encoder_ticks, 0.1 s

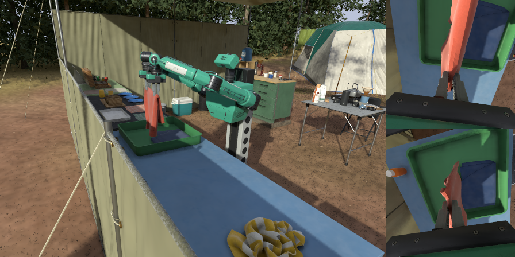R joints 121 28 -99 69 -67 104 -36, 668 -193 362, 2 0 -100, -98 21 -2, 7. L joints 113 -1 -85 39 101 -109 -60, 713 -3 362, 2 0 -100, -98 22 -2, 11. Torso joints 505. Base. Camera 1449 1268 670, -60 -73 -34, -78 63 3
3423,2364,927,2836,1280,3233,1641,7,3333,2033,1077,2493,3195,806,1371,11,505,0,0,2048

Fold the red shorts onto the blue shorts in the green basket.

3407,2324,927,2763,1255,3223,1587,6,3330,2002,1069,2404,3167,818,1322,5,505,0,0,2048
